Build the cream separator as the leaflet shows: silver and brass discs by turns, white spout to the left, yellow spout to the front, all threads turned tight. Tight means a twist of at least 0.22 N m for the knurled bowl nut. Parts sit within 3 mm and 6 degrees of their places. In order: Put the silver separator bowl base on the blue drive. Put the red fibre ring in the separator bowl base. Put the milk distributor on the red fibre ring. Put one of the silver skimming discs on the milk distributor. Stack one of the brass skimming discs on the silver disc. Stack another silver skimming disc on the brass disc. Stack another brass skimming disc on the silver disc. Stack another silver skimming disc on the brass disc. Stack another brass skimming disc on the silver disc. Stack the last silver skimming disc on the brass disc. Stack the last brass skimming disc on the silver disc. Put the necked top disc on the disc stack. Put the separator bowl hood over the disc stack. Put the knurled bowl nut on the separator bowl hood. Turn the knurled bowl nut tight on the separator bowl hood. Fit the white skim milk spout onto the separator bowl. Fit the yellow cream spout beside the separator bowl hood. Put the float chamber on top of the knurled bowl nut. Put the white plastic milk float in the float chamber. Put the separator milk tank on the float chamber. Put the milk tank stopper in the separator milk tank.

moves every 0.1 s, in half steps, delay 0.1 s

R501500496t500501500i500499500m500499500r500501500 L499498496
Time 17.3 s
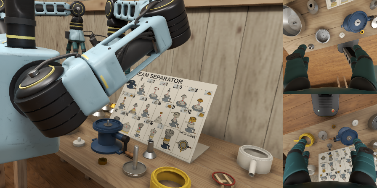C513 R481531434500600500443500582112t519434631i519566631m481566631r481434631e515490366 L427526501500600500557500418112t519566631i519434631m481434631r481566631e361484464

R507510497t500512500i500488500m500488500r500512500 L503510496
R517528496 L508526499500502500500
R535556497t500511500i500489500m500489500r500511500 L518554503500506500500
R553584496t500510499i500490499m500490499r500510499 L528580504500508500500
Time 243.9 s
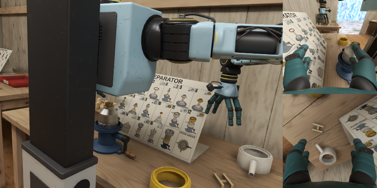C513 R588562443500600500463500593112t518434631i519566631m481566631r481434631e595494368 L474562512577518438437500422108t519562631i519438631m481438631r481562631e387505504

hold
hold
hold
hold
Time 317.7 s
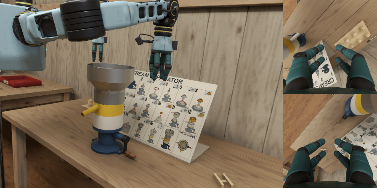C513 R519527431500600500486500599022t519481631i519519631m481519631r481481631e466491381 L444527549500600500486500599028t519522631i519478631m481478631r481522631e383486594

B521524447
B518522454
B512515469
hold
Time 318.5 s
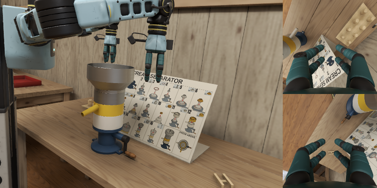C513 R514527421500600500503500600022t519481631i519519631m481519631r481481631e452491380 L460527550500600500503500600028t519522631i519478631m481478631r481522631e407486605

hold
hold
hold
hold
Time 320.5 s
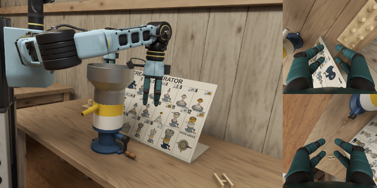C513 R514547422500600500503500600022t519481631i519519631m481519631r481481631e453510380 L460547551500600500503500600028t519522631i519478631m481478631r481522631e407506605

R496546499e502548500 L498546502e500548500
R496542499e502546502 L498542502e500546498
R498530500e503542505 L498532500e502540498
hold
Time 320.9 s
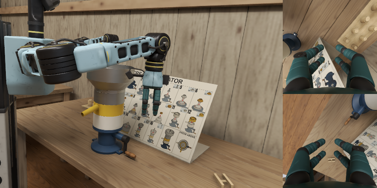C513 R514556422500600500503500600022t519481631i519519631m481519631r481481631e452518380 L460556551500600500503500600028t519522631i519478631m481478631r481522631e407514605

R498506502
hold
L496500501
hold
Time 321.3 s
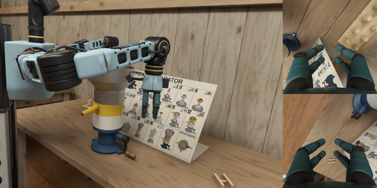C513 R514558422500600500503500600022t519481631i519519631m481519631r481481631e453522380 L460558551500600500503500600028t519522631i519478631m481478631r481522631e407517604

hold
L496504514500512500500
L492510529500526500500
L489518551500548500500
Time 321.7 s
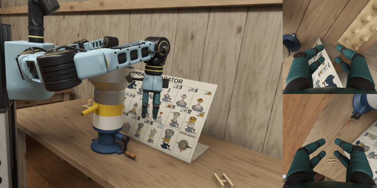C513 R514558422500600500503500600022t519481631i519519631m481519631r481481631e453522380 L460558551500600500504500600028t519522631i519478631m481478631r481522631e407517605

L484526568500566500500
L480530584500580500500
L479534592500590500500
L478536598500594498500
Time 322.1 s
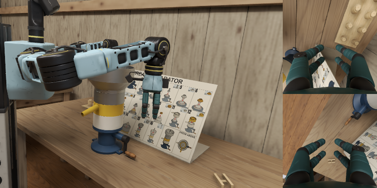C513 R514558422500600500503500600022t519481631i519519631m481519631r481481631e453522380 L458562563500600499541501591028t519522631i519478631m481478631r481522631e400520609

L477536600502598498500
L475536600502598498500
L475536600502598500500
L477538600502598500500
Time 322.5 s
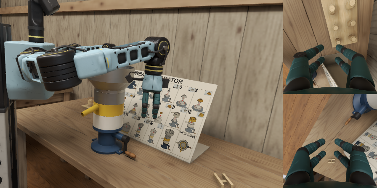C513 R514558422500600500503500600022t519481631i519519631m481519631r481481631e453522380 L454568579500600499583500556028t519522631i519478631m481478631r481522631e388525613

L477538600502598500500
L477538600502598500500
L477536600502598498500
L477536600500600498500
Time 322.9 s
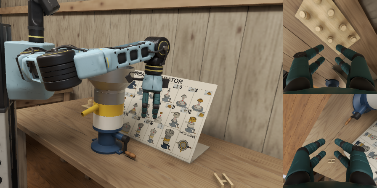C513 R514558422500600500503500600022t519481631i519519631m481519631r481481631e453522380 L451575595499600499600501505028t519522631i519478631m481478631r481522631e378527614

L477536600500600498500
L477536600502600500500
L477538600502598498500
L478538598502598498500
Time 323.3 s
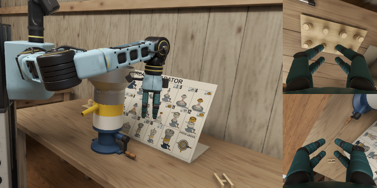C513 R514558422500600500503500600022t519481631i519519631m481519631r481481631e453522380 L448581611499600499587500451028t519522631i519478631m481478631r481522631e372529615

L478538598502598498500
L478540598502598498500
L478540598502598498500
L478542598502600498500
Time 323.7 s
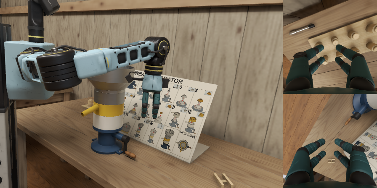C513 R514558422500600500503500600022t519481631i519519631m481519631r481481631e453522380 L444587627500600499549499413028t519522631i519478631m481478631r481522631e369530615

L478544596502600500500e512504502
L478546594502600500500e520506501
L481548592502598498500e526506502
L481552586502596498500
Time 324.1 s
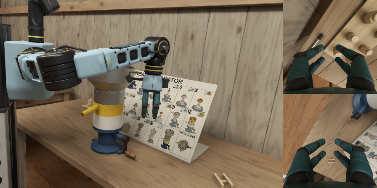C513 R514558422500600500503500600022t519481631i519519631m481519631r481481631e453522380 L441595643499600499495499400028t519522631i519478631m481478631r481522631e370531615

L483552578502590498500
L487550563502576498500
L490544543502560500500
L495532523502540500500
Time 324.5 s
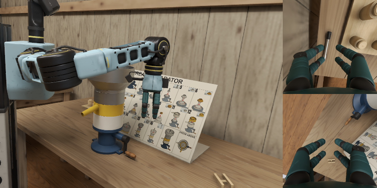C513 R514558422500600500503500600022t519481631i519519631m481519631r481481631e453522380 L438604656500600499450499414028t519522631i519478631m481478631r481522631e375533615

L499518510502524500500
hold
hold
hold
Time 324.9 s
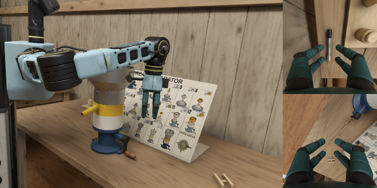C513 R514558422500600500503500600022t519481631i519519631m481519631r481481631e453522380 L438607658499600500438499421028t519522631i519478631m481478631r481522631e378534614

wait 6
L498498498
hold
hold
L498500500500502498500
L498504502
L498518502
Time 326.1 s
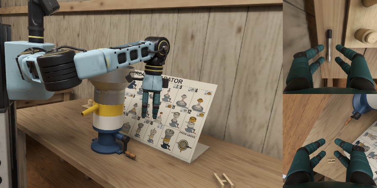C513 R514558422500600500503500600022t519481631i519519631m481519631r481481631e453522380 L438607658500600500438500422028t519522631i519478631m481478631r481522631e378534614

L498532500
L498546498
L498550498
L498540498
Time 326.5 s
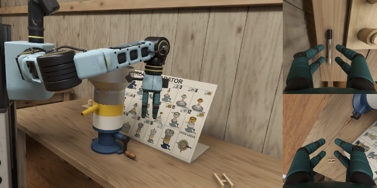C513 R514558422500600500503500600022t519481631i519519631m481519631r481481631e453522380 L438610658500600500437500422028t519522631i519478631m481478631r481522631e379535614

L498524500
hold
hold
hold
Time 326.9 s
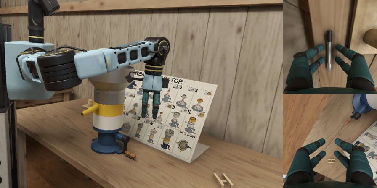C513 R514558422500600500503500600022t519481631i519519631m481519631r481481631e453522380 L438617658500600500437500422028t519522631i519478631m481478631r481522631e380537614

hold
Lt500495500i500505500m500505500r500495500
hold
Lt500495500
Lt500495500i500505500m500505500r500495500
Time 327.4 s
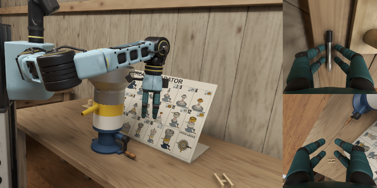C513 R514558422500600500503500600022t519481631i519519631m481519631r481481631e453522380 L438617658500600500437500422022t519519631i519480631m481481631r481519631e380537614

Lt500495500i500505500m500504500r500495500
Lt500495500m500504500r500495500
Lt500495500i500505500m500504500r500495500
Lt500495500i500505500m500504500r500495500
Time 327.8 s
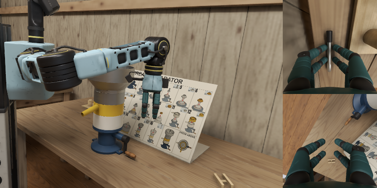C513 R514558422500600500503500600022t519481631i519519631m481519631r481481631e453522380 L438617658500600500437500422011t519513631i519486631m481486631r481513631e380537614

Lt500495500i500505500m500504500r500495500
L500502500t500499500i500501500m500501500r500499500
Lt500495498i500508497m500507497r500493497
Lt500490495i500515493m500515493r500486493
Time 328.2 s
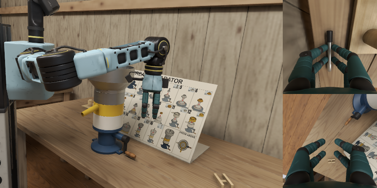C513 R514558422500600500503500600022t519481631i519519631m481519631r481481631e453522380 L438616658500600500437500422007t519511632i519488632m481488631r481511632e380537614

Lt500487493i500520490m500519490r500481490
Lm500518491
hold
Lt500489495
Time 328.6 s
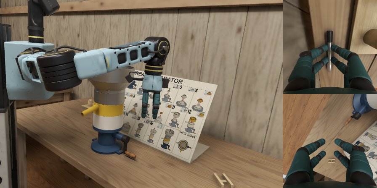C513 R514558422500600500503500600022t519481631i519519631m481519631r481481631e453522380 L438617658500600500437500422004t519509630i519489631m481489630r481509630e380537614

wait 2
Rt500496500i500504500m500504500r500496500 L498482498
L499460492
Ri500503500m500504500 L504434470
L506418442
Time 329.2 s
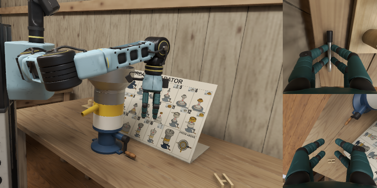C513 R514558422500600500503500600027t519479631i519522631m481521631r481479631e453522380 L438615658500600500437500422003t519509630i519489631m481489630r481509630e379537614

Rt500499500 L513406411
L518398389
L522396376
L521396368
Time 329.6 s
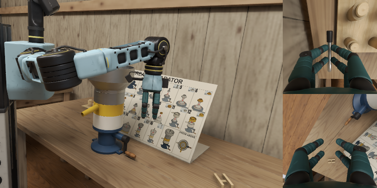C513 R514558422500600500503500600029t519477631i519523631m481523631r481477631e453522380 L441601646501600501437501422003t519509630i519489631m481489630r481509630e371532615

L522398364
L522398364
L522400362
Re502500502 L524402362e532480501
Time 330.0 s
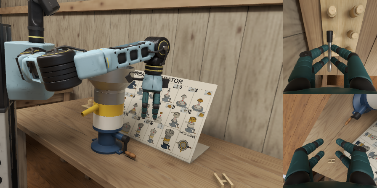C513 R514558422500600500503500600030t519477631i519523631m481523631r481477631e453522380 L445584625501600501437502422003t519509630i519489631m481489630r481509630e368529614

L524402360e546476501
L522404360496502499500
L522404360493506493500
L520404361488510482500
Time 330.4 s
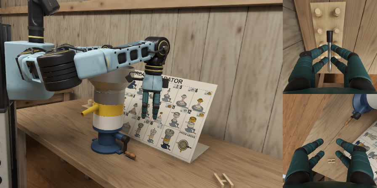C513 R514558422500600500503500600030t519477631i519523631m481523631r481477631e453522380 L449568603501600501437501422003t519509630i519489631m481489630r481509630e374526615

L520406361477520466500
L518408361467528451500
L516408363458534439500
L516408365455536437500
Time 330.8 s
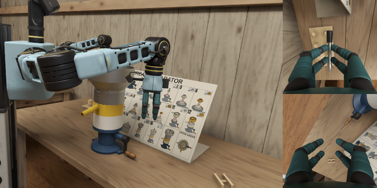C513 R514558422500600500503500600030t519477631i519523631m481523631r481477631e453522380 L453553580516598491431505428003t519509630i519489631m481489630r481509630e377523614

L518408363450536440500
L520410363448536444500t500490496i500520490r500483492
L522410362447536448500e500500500
R498496502500498500500 L522412362444534451500e514498498
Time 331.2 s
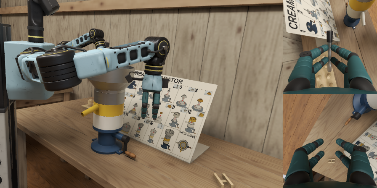C513 R514558422500600500503500600030t519477631i519523631m481523631r481477631e453522380 L457538557542582463421514440003t519509630i519489631m481489630r481509630e373523614

R488482510504490501500 L524412360444534457500e535500499
R478464523508478499500 L524414360445534464500e555498496
R466436541514460500500 L524416360444534470500e576502491
R453412558520446499500 L525418358445534476500
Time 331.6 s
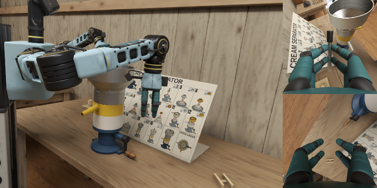C513 R513556423500600501498499600030t519477631i519523631m481523631r481477631e453522380 L462524534549556434414518452003t519509631i519490631m481489630r481509630e378522614

R443392573525432498500 L527420356446536482500
R436380582527424494500 L527424354447536488500
R431376585530420490500 L530430351450534495500
R429372587532420488500 L528438348453534501500
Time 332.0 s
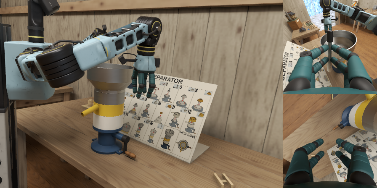C513 R505540434499599513465487593030t519477631i519523631m481523631r481477631e453518381 L466511511538529412408515465003t519509631i519490631m481489630r481509630e396523610

R429372587533420485500e518460527 L529456345459534506500e639532407
R429370587533420483500 L528478350462532511500
R429372589533420479500 L521518382470526512500
R426372590532422476500 L513554423478518511500
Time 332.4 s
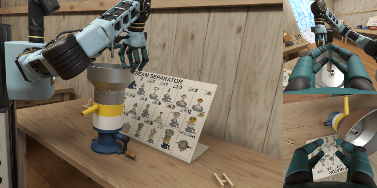C513 R495520448498596529427479565030t519477631i519523631m481523631r481477631e456513385 L471502486520509402402506481003t519509631i519490631m481489630r481509630e419527597

R426374592532424472500 L505570462487510506500
R423376596533426468500e521452550 L500564486
R426386592533430468500e517454549 L497544495
R431404585531438470500
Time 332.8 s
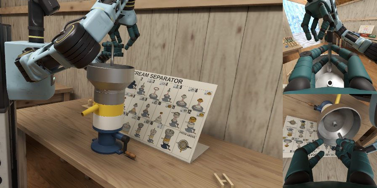C513 R483500463496590544405483525030t519477631i519523631m481523631r481477631e460505393 L473511476511500401401500489003t519509631i519490631m481489630r481509630e425539589

R444438569526450475500
R458470551519464481500
R473490530512478488500
hold
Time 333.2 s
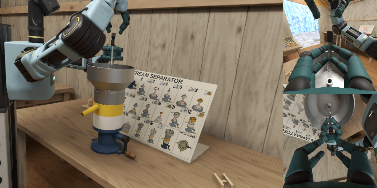C513 R474488475494583555400497494030t519477631i519523631m481523631r481477631e462500399 L473514476511500401401500489003t519509631i519490631m481489630r481509630e425541589

hold
hold
hold
hold
hold
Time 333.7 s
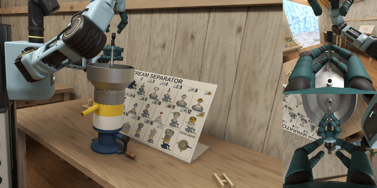C513 R473487477494582557401500489030t519477631i519523631m481523631r481477631e463501399 L473514476511500401401500489003t519509631i519490631m481489630r481509630e425541589

L497498504
hold
L495500503
hold
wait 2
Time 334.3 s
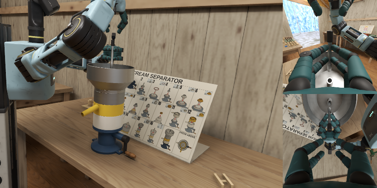C513 R473487477494582557401500489030t519477631i519523631m481523631r481477631e463501399 L473514476511500401401500489003t519509631i519490631m481489630r481509630e425541589

R498512502t500501500i500498500m500498500r500501500
R500524502i500499500m500499500 L498498502
R500538502
R498544502
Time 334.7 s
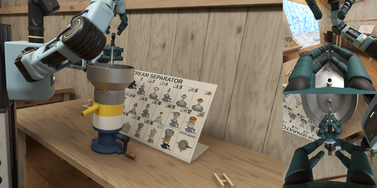C513 R473489477494582557401500489028t519477631i519522631m481522631r481478631e463502398 L473514476511500401401500489003t519509631i519490631m481489630r481509630e425541589

R498546500
R496542499
R496532499
R496520501
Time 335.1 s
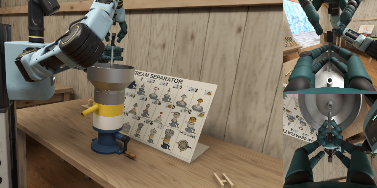C513 R473496477494582557401500489028t519478631i519522631m481522631r481478631e462506395 L473514476511500401401500489003t519509631i519490631m481489630r481509630e425541589

R498510502
Re497500495 Li500520489r500484492
hold
hold
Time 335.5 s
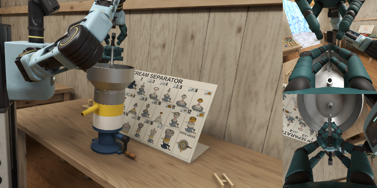C513 R473499477494582557401500489028t519478631i519522631m481522631r481478631e462507394 L473514476511500401401500489003t519509631i519490631m481489630r481509630e425541589

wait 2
Rt500505500i500495500m500495500r500505500
hold
Rt500505500i500495500m500495500
Rt500505500i500495500m500495500r500505500
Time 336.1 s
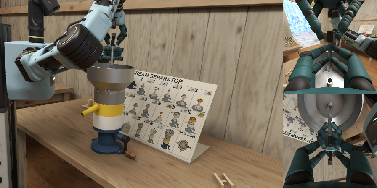C513 R473499477494582557401500489022t519481631i519519631m481519631r481481631e461507393 L473514476511500401401500489003t519510631i519490630m481489630r481509630e425541589

Rt500505500i500495500m500495500r500505500
Rt500505500i500495500m500495500
Rt500505500i500498500m500495500r500505500
Rt500501500i500500499m500495500r500505500
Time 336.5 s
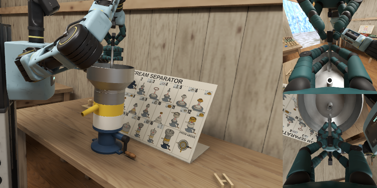C513 R473499477494582557401500489012t519486631i519515631m481515631r481485631e461507393 L473514476511500401401500489003t519509631i519490630m481489630r481509630e425541589

Rm500495500
Ri500500499m500495500r500505500
Rm500495500r500505500
Rm500496500
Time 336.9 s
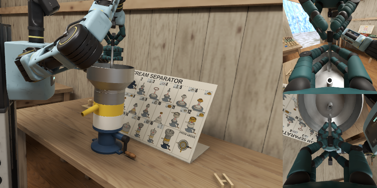C513 R473499477494582557401500489012t519487631i519516631m481509631r481490631e461507393 L473514476511500401401500489003t519510631i519490630m481489630r481509630e425541589

Rt500504499i500496499m500496498r500503499
Rt500509496i500487495m500488493r500511494
Rt500514493i500479491m500480488r500519489
Rt500514493i500478490m500479488r500520488
Rt500514494
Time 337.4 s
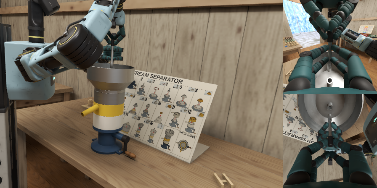C513 R473499477494582557401500489008t519490630i519514630m481505630r481494630e461507393 L473514476511500401401500489003t519510631i519490630m481489630r481509630e425541589

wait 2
Ri500479490 Lt500495498i500510495m500509496r500492496
Lt500501500i500501500m500499500r500499500
Lt500502500i500498500m500498500r500502500
Lt500504500i500496500m500496500r500504500
Lt500510500i500490500m500491500r500510500
Lt500510500i500490500m500491500r500510500
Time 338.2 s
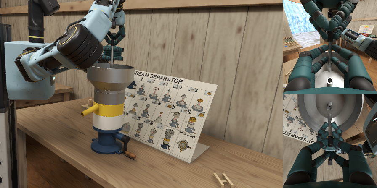C513 R473499477494582557401500489008t519490630i519514630m481505630r481494630e461507393 L473514476511500401401500489008t519512631i519488631m481487631r481511631e425541589

Lt500506500i500493500m500494500
Li500497500
L495498509r500501500
L495498523
